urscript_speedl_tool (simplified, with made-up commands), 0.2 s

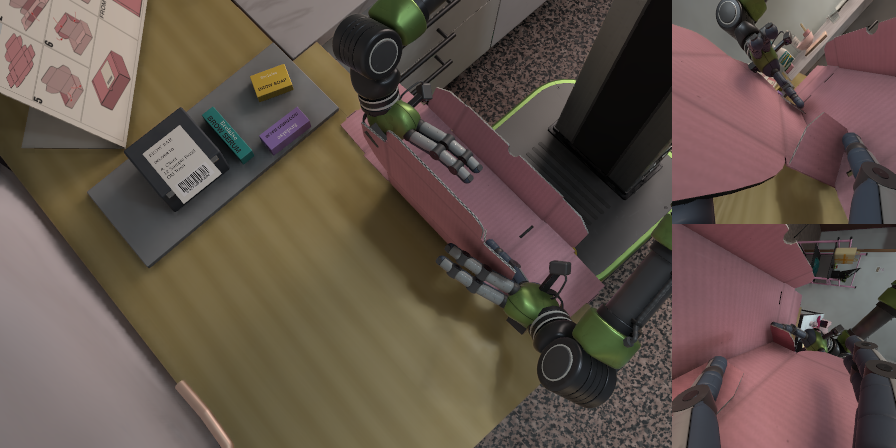R 68 1021 397, 61 45 -65, 49 -86 -14, 126, tips 0 -73 146, 12 74 147, -12 74 147. L 112 1040 286, -67 13 73, 52 79 32, 126, tips 0 74 145, 12 -74 147, -12 -74 147. Base. Camera 1996, -8 95 31, 100 9 0

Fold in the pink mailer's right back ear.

right: speedl(in_tool([0.079, -0.015, -0.093, -0.01, -0.23, 0.16]), a=5)
right: rq_move(0)
right: set_thumb([0.000, 0.000, 0.000])
right: set_index([0.000, 0.000, 0.000])
right: set_middle([0.000, 0.000, 0.000])
left: speedl(in_tool([0.000, 0.000, 0.000, 0.00, 0.00, 0.00]), a=5)
left: rq_move(0)
left: set_thumb([0.000, 0.006, -0.001])
left: set_index([0.000, -0.001, -0.006])
left: set_middle([0.000, 0.000, 0.000])
set_base([0.000, 0.000, 0.00])
